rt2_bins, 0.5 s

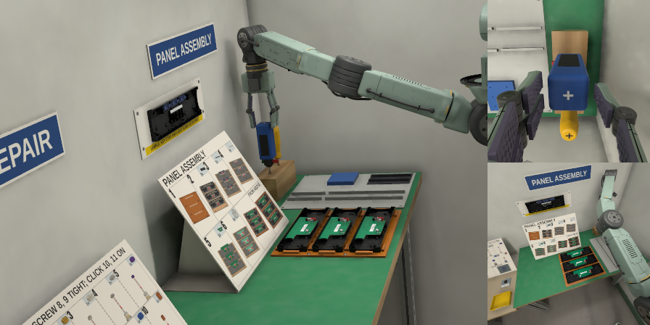R 874 -65 227, -1 0 -100, 100 10 -1, 54. Base. Camera -59 1842 694, 45 -85 -27, -89 -44 -13

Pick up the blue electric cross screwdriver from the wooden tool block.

0 128 128 80 128 128 128 140 128 128 128
